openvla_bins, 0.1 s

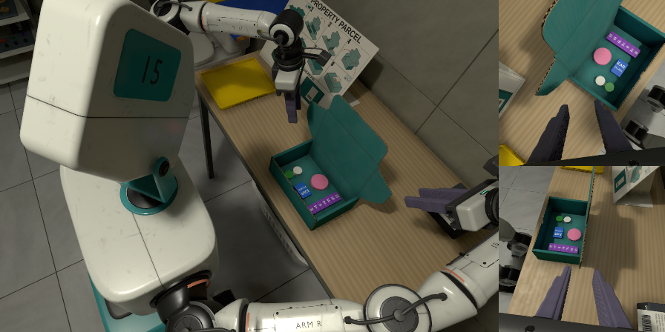R 385 73 727, -35 1 94, 87 -38 32, 35. L 128 -153 903, 18 57 80, -29 81 -52, 42. Base. Camera 891, 5 -53 -85

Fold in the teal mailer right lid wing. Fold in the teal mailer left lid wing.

128 128 128 128 128 128 70 129 122 127 128 134 140 83 128 128 128
